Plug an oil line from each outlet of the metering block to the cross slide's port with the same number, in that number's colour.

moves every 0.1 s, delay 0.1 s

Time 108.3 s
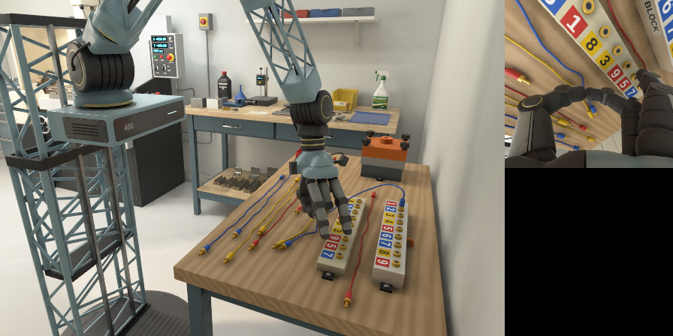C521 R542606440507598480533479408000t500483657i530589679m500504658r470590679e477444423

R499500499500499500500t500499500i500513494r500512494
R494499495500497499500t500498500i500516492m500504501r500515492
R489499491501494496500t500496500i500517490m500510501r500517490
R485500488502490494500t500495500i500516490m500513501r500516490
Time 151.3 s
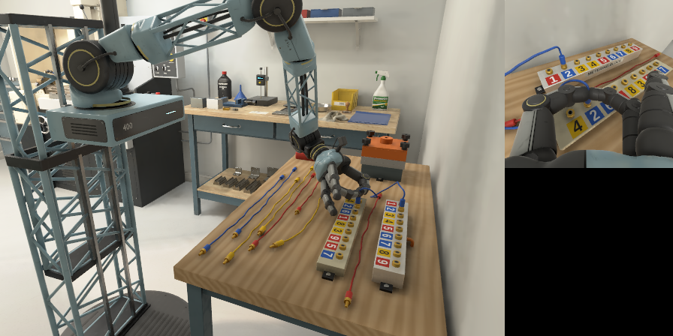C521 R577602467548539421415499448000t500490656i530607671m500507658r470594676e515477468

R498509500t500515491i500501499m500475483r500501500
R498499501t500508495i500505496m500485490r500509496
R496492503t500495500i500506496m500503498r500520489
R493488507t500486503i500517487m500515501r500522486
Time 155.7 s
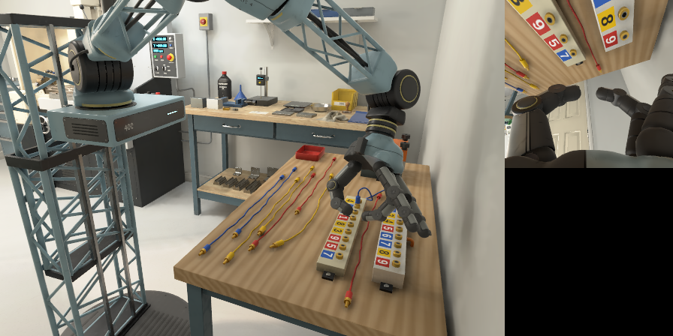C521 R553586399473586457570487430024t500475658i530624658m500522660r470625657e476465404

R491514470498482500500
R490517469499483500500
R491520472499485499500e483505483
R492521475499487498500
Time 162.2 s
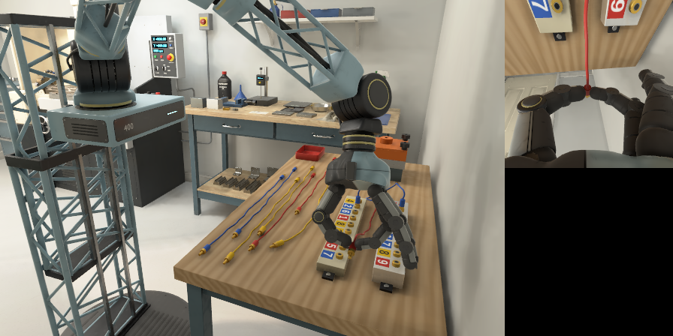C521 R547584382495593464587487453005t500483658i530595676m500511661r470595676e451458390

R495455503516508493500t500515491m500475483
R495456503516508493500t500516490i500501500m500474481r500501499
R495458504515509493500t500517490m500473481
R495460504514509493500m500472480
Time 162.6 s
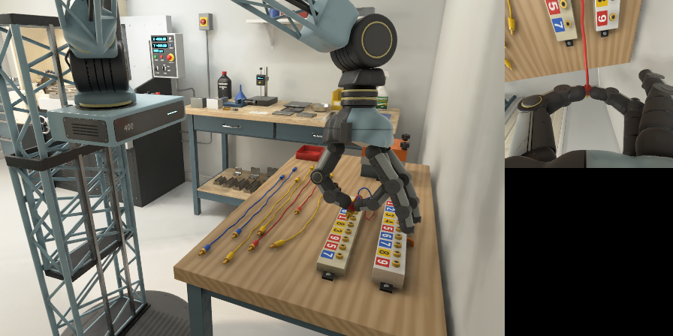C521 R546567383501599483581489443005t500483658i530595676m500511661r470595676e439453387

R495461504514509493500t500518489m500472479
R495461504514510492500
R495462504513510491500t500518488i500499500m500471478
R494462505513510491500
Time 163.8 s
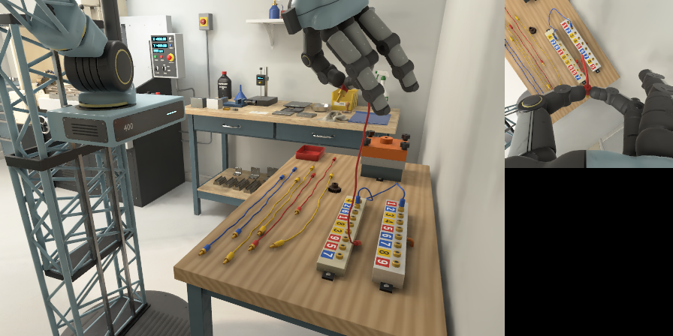C521 R539514390544587522547499412005t500483658i530595676m500511661r470595676e394446384

R497480503503505495500t500517489i500499501m500472479r500499500e485495505
R497485503503504497500t500514492i500496502m500477484r500497501e489496504
R499492502t500510494i500494503m500482488r500495502
Rt500509495i500497501m500484490r500497501
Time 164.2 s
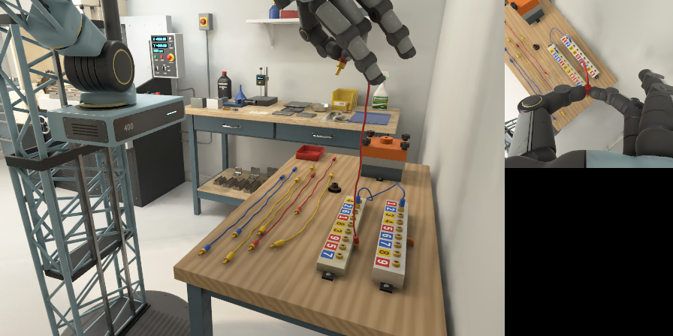C521 R538504392552583522539500408005t500483658i530593677m500511661r470593677e387442386

R500500500500500499500i500500499r500499500
Ri500502499r500502499
hold
Ri500503499r500503499
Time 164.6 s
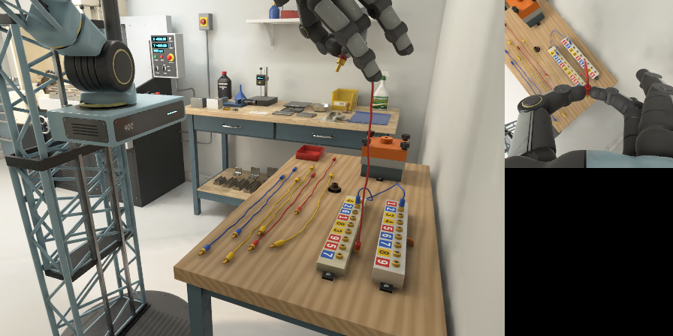C521 R538504392553582522539500408005t500483658i530591677m500511661r470591677e387443386

hold
R500500500e501504497
Re500511492
Re500517488
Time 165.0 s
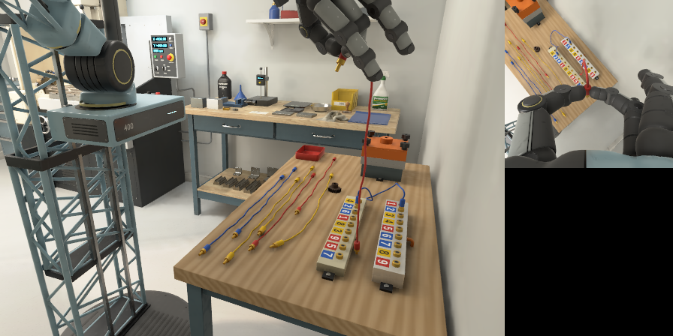C521 R538504392553582522539500408005t500483658i530594676m500511661r470594677e387445385

Re500520487
Re501521487
Re501522487
Re502522487
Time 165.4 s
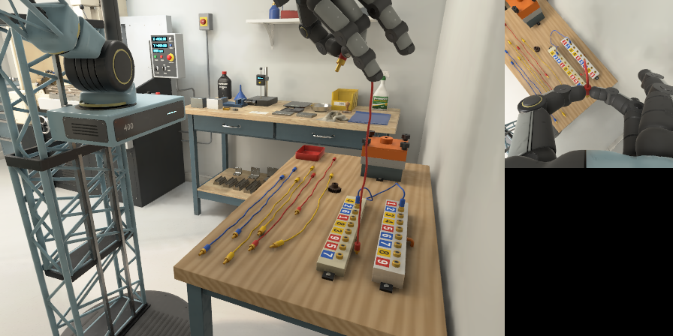C521 R538504392553582522539500408005t500483658i530594676m500511661r470594677e386451381

Re503523487
Re504523488
Re504523489
Re505524489
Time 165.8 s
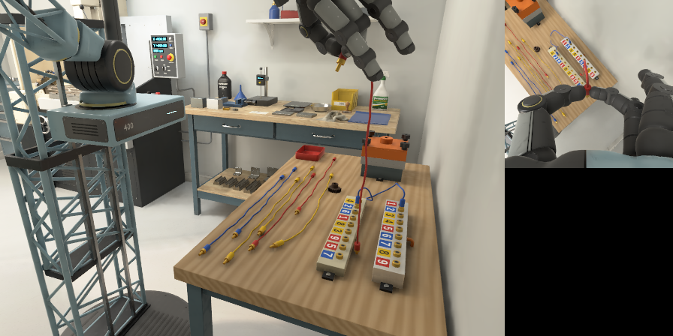C521 R538504392553582522539500408005t500483658i530594676m500511661r470594677e388464374

R500499500e506524489
Re506524490
Re507525490
R500498501e506521492
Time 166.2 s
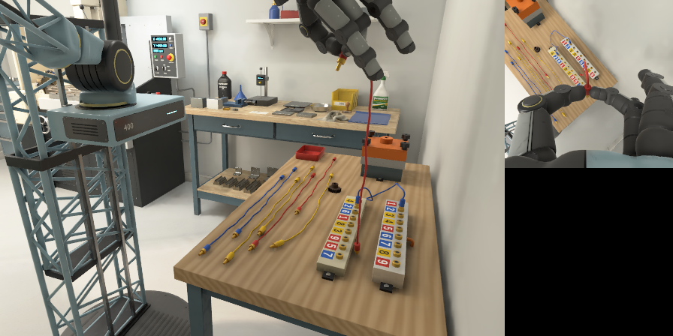C521 R538504392553582522539500408005t500483658i530594676m500511661r470594677e390474370

R498491502500503499500e499509497
R495483504501506497500e489495503
R491476508502509495500
R488474510502512495500
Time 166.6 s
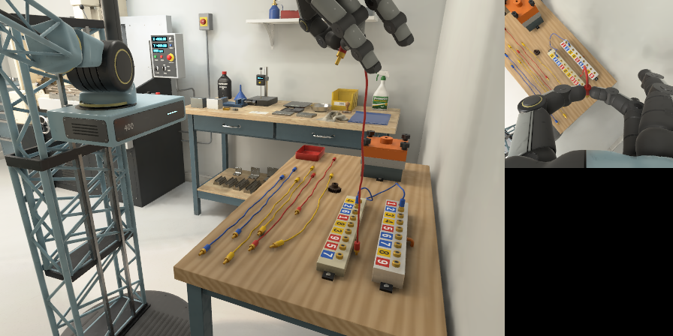C521 R537499393556580520533500406005t500483658i530594676m500511661r470594677e386474370

R484476511501515495500
R481480513501517495500t500510494m500483489
R479486514500518496500m500484490
R478491513500518497500t500511494m500481488e470474520
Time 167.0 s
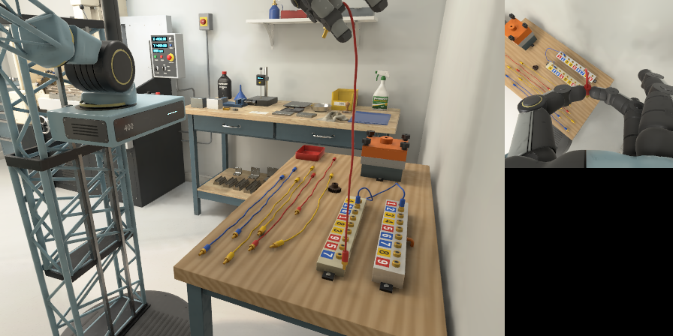C521 R530489398565575507510500401005t500483658i530594676m500511661r470594677e372461378

R477495513500518498500t500513492m500479485e472475521
R476497513500518498500t500515491m500476483
R476498514500518498500t500516490m500473481
R476499514500518499500t500518488m500471478
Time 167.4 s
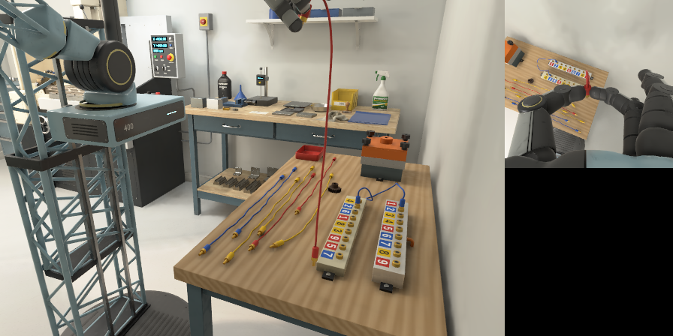C521 R520487403567573488482500402005t500483658i530594676m500511661r470594677e360448389

R475501512500518500500
R475502511500518500500e487476525
R475502512499518499500e493488514
R476503511499518499500e498493508
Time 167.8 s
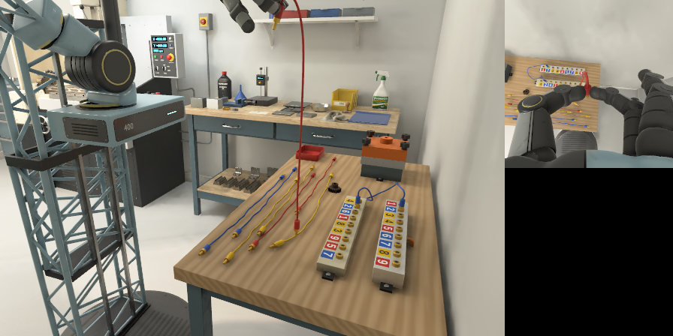C521 R510487408563572472460500409005t500483658i530594676m500511661r470594677e354438399

R475505511500519500500e502493506
R476508511500518500500e506494503
R479512510499516500500e510497498
R483518508500514501500e515502491
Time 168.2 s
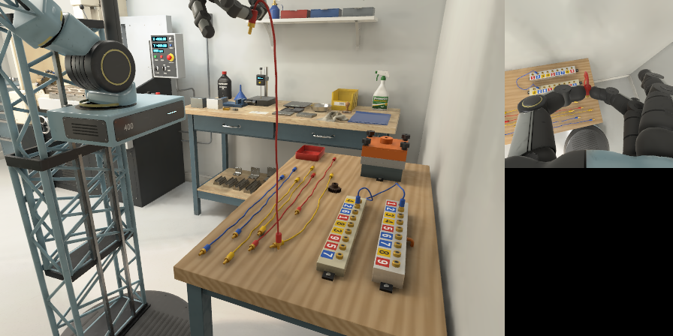C521 R498490413553571454434501425005t500483658i530594676m500511661r470594677e354436401

R490524507500510501500e519504488
R500527507500506500500e522497493
R510527510e526489499
R518526514499501500500t500517489m500472479e536483502
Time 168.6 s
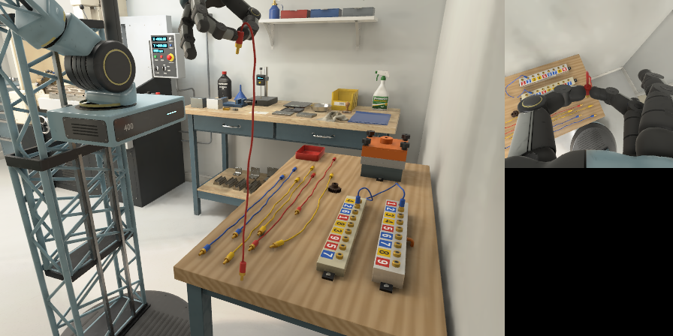C521 R495500416547571447425501434005t500483658i530594676m500511661r470594677e363434398

R528523519t500518488m500471478e549479505
R534519521499500499500e556478509
R535516521498500499500e556479511
R534513520498500499500
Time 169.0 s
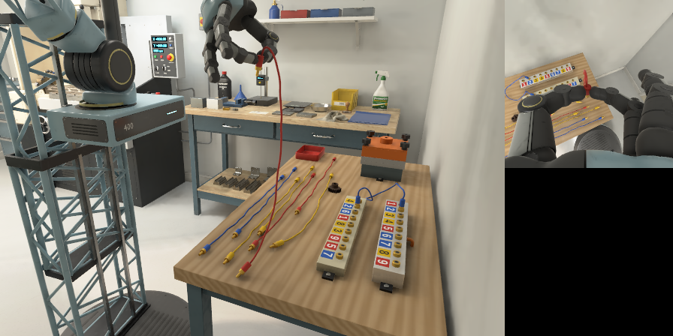C521 R507510424547569445424500435005t500483658i530594676m500511661r470594677e386425402

R533512518499500499500
R532512516499501498500
R531511515
R531511515499500499500
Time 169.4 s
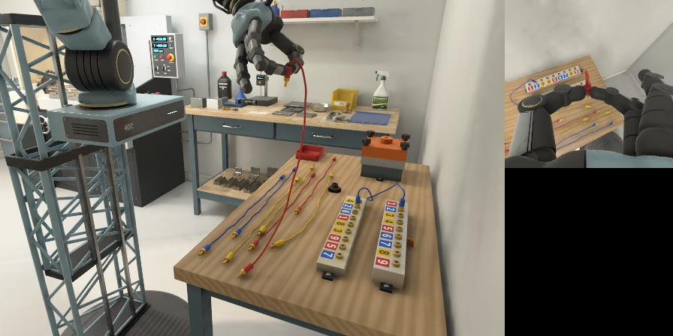C521 R522515431548567443423500436005t500483658i530594676m500511661r470594677e408419408

R531511515498500498500
R531512514498501498500e546504508
R531512514498501498500e546510503
R531513514e547518497
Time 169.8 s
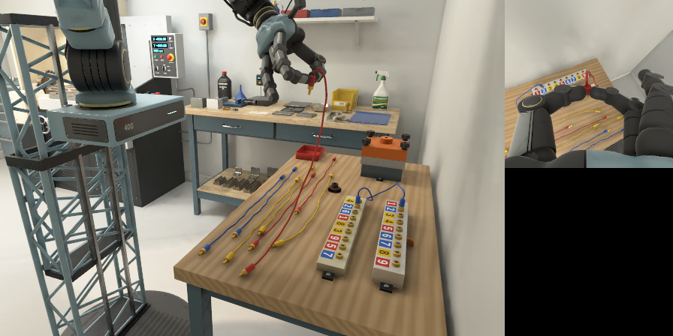C521 R535520437548564441422500437005t500483658i530594676m500511661r470594677e428421412

R532513514498500498500t500517489m500472479e547520499
R534515514498501498500t500515491i500499501m500476483r500499500e548518505
R536516516498501498500t500512493i500496502m500480487r500497501e548518509
R538518517497501498500i500498501m500479486r500498501e550521511
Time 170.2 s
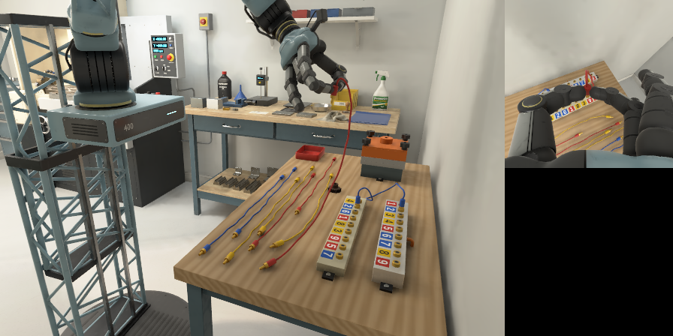C521 R550527443549562438421500438005t500483658i530594677m500511661r470593677e449429413

R539520516497501498500t500514491m500477483r500501500e551525513
R541522517497501497500t500517489i500502499m500473480e550528514
R542525517497501497500t500518488m500471478e550530516
R542528516497501497500e548532517
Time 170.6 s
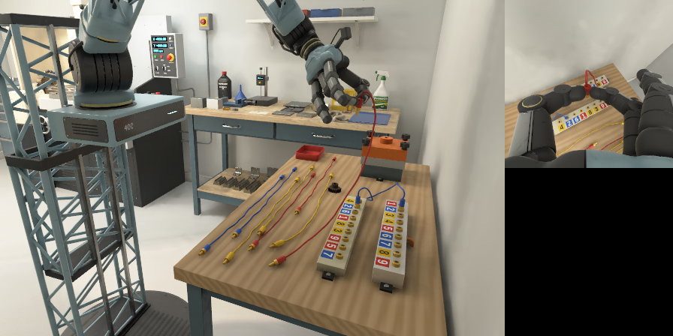C521 R567536451549557434420500440005t500483658i530593677m500511661r470594677e472441420

R541529516497501497500e545534518
R538532515497501497500r500501499
R536535514497501498500
R534538513498501498500
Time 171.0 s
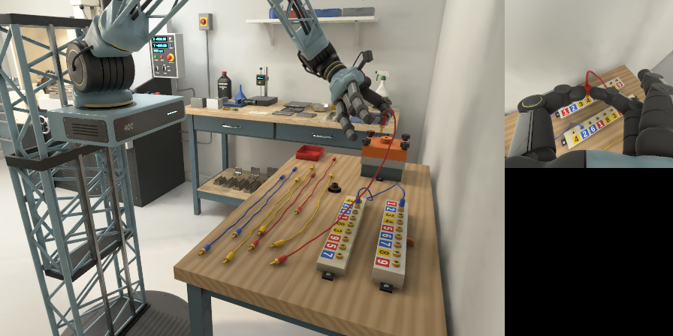C521 R583547456549553431419500442005t500483658i530594677m500511661r470594677e486452427

R531541512498501498500
R527543510498501497500e530541517
R523545508498500498500e526542515
R518545506498500499500e521539512
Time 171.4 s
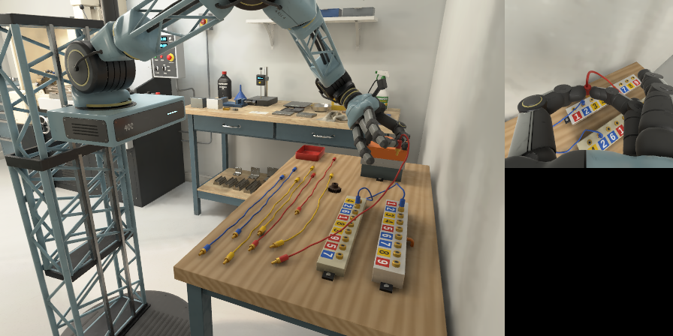C521 R598567462549549428417500444005t500483658i530594677m500511661r470595676e504474438

R512542504499500499500
R507537502
R504532500
R501526499
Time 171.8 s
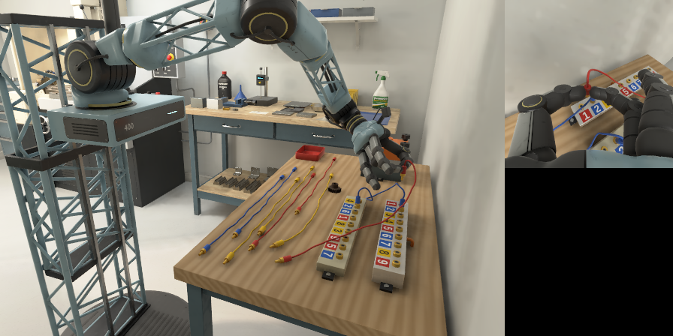C521 R603583464549547427417499444005t500483658i530594677m500511661r470595676e509484441

R500519500500500499500t500516490i500499500m500474481r500498501
R500511500t500512493i500496502m500479486r500495502
R499506500t500509495m500484490
Rt500510495i500499500r500498501
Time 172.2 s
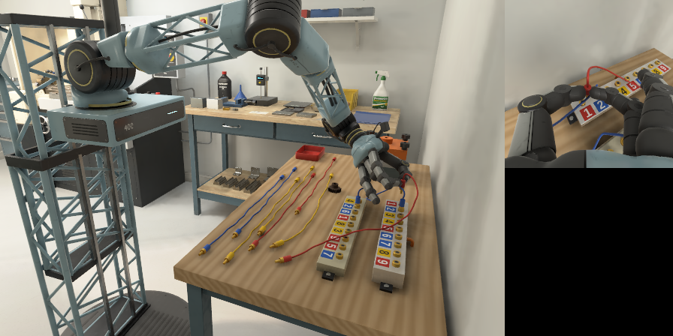C521 R603592464549547426417500444005t500483658i530592678m500511661r470592677e511491443

Ri500502499r500502500
hold
hold
R500494500i500502499r500501499
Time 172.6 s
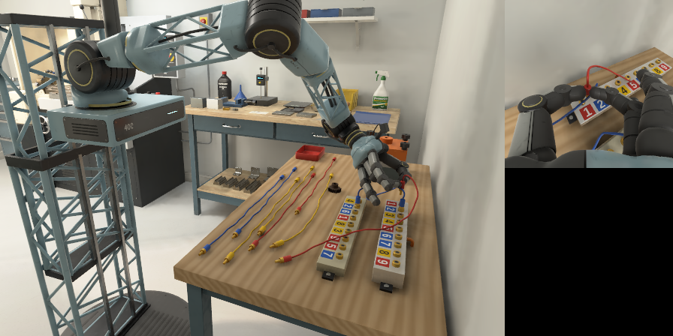C521 R603592464549547427417500444005t500483659i530592677m500511662r470593677e511491443

R500489500
R499484500
R497483501
R492488503
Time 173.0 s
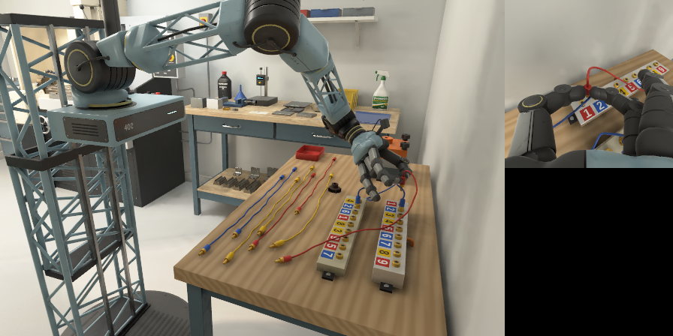C521 R603588464549547427417500444005t500483659i530594676m500511662r470593677e511488442

R487498505
R491511504
R498519501e504515500
R504519498
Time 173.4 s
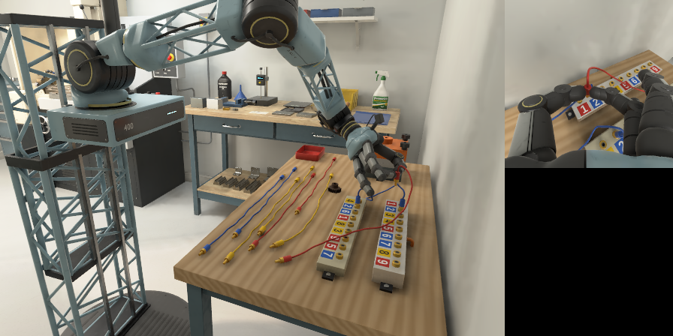C521 R599587466549547427417500444005t500483659i530594676m500511662r470594676e510486442

R508515496
R508509496
R507505497
R505501498
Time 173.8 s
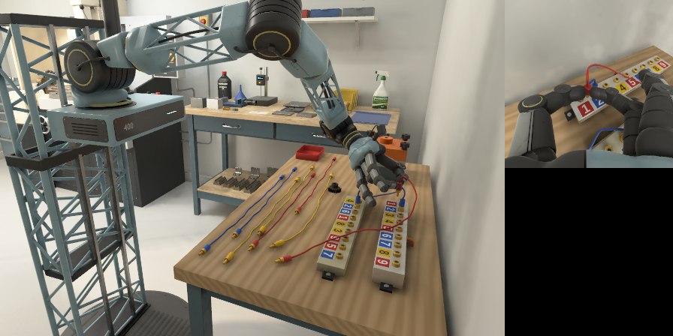C521 R602594464549547426417500445005t500483659i530594676m500511662r470594676e512492443

hold
hold
hold
R504502501501500499500
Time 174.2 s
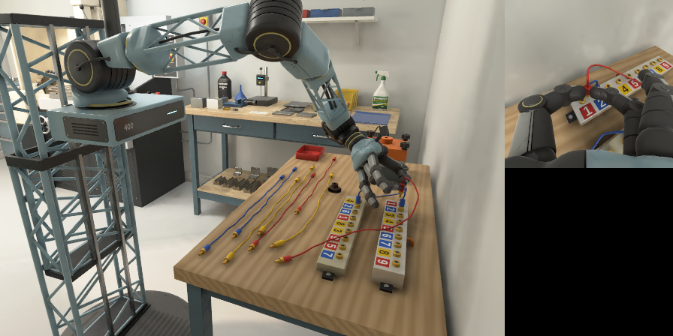C521 R603594464549547427417500444005t500483659i530594676m500511662r470594676e512492443

R507504503
R507506504
R505505503500500499500t500511494m500482489r500501500
R502503501t500512493i500501500m500480487
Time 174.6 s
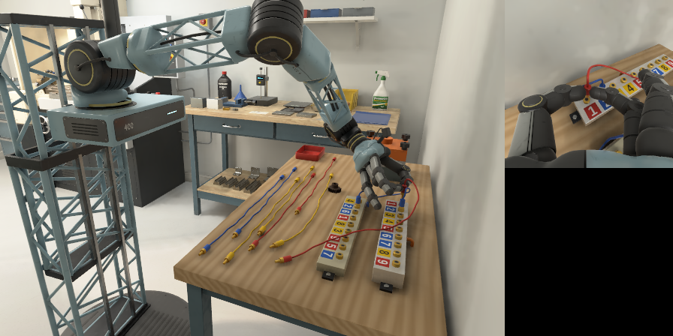C521 R606596465549547427417501444005t500483659i530594676m500511662r470594676e513494444

Rt500514492m500477485
Rt500516490m500474482
R500500500t500518489m500472480
Rt500519487m500470477
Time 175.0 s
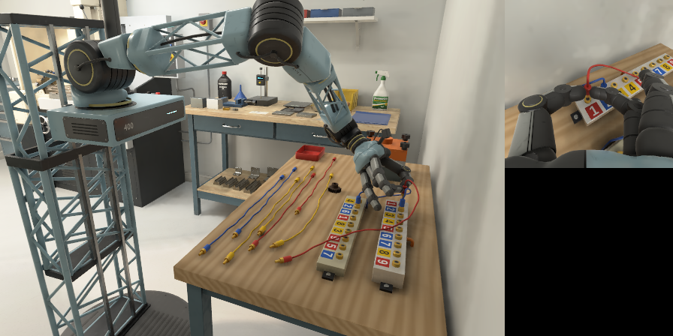C521 R606597465550547427417501444005t500483659i530595676m500511662r470596676e513495445

hold
Rm500469477
R499500500
hold
R499500500
hold
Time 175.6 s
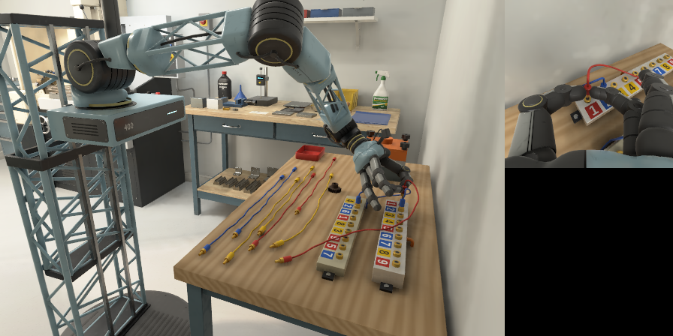C521 R606597465550547427417501444005t500483659i530595676m500511662r470595676e513494445

hold
R498502501
R498504501
R499506500
R500506499
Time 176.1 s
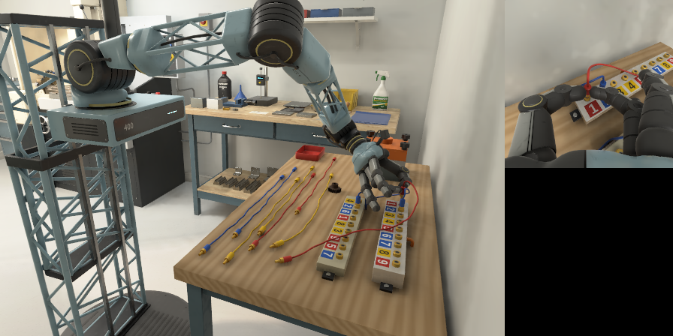C521 R605598466550547427417501444005t500483659i530595676m500511662r470595676e513495445

R500506499501500499500
R500505500
hold
hold
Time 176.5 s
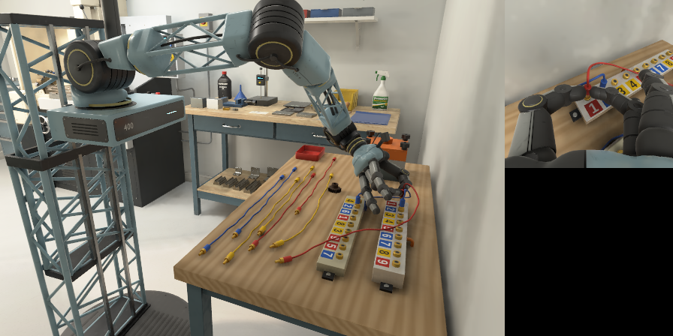C521 R605599465549548427417502445005t500483659i530595676m500511662r470595676e513496445

hold
R499498500
R498493499
R497488497
R495487496
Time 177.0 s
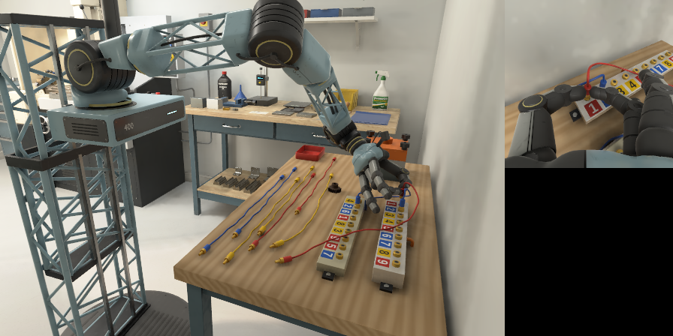C521 R605598465550548427417502444005t500483659i530595676m500511662r470595676e513495444

R495489497t500517490i500498501m500473481r500498501
R496493498t500514492i500495502m500478485r500495502
R498496498t500510494m500483489
Ri500498500r500499500
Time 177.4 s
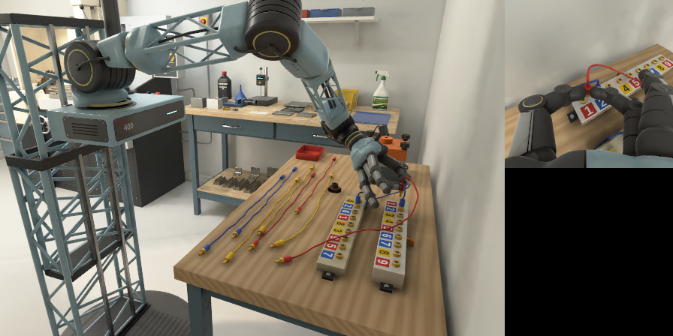C521 R603594464550547428417502444005t500483659i530593677m500511662r470593677e511491442

Ri500501499r500502499
hold
Ri500503499r500502499
hold
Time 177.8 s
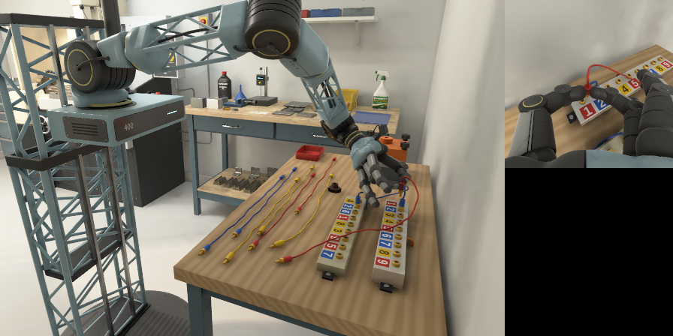C521 R603593464550547427417502444005t500483659i530593677m500511662r470593677e511491442

R502501502499500500500
R505505504
R506507505499500500500
R505508504
R503505501499500500500
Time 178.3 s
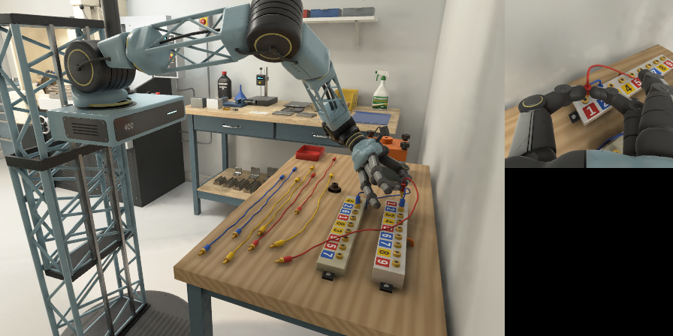C521 R605595465550546427417502444005t500483659i530594676m500511662r470593677e513494445

R501503500
hold
hold
hold
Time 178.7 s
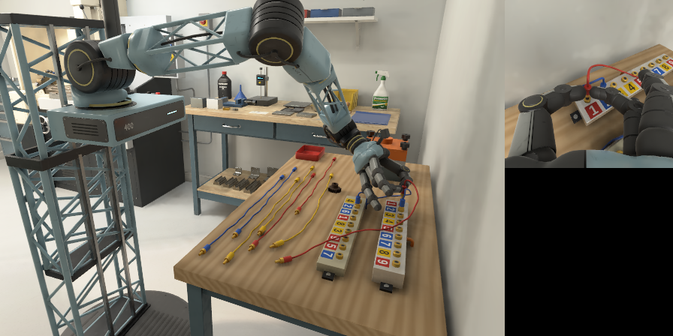C521 R605597466550546426417501445005t500483659i530594676m500511662r470593677e513494446

R499502500e499504496
R499504501
R500506500
R501506499
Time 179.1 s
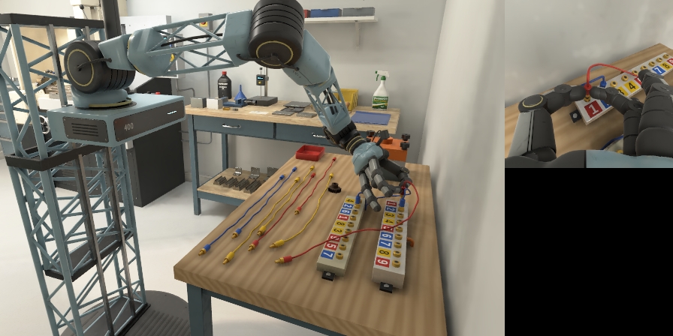C521 R605598466550546426417501445005t500483659i530594676m500511662r470593677e513496445

R500506499t500512493i500501500m500480487r500501500
R500504499t500514492m500477485
R500503500t500516490m500475482
Rt500518489m500472480
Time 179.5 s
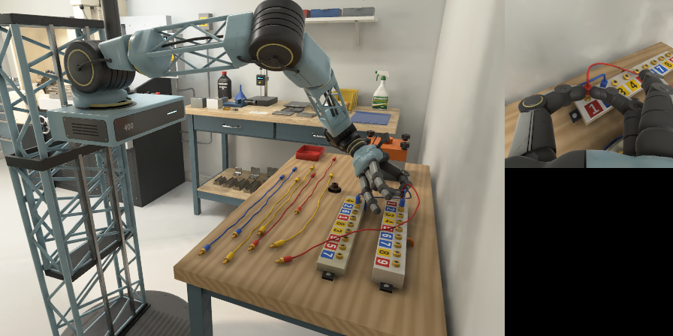C521 R605600465549546426417501444005t500483659i530595676m500511662r470595676e514497445

Rt500519488m500470478
Rt500520487m500469476
Ri500499500
hold
R500503500
R500505500
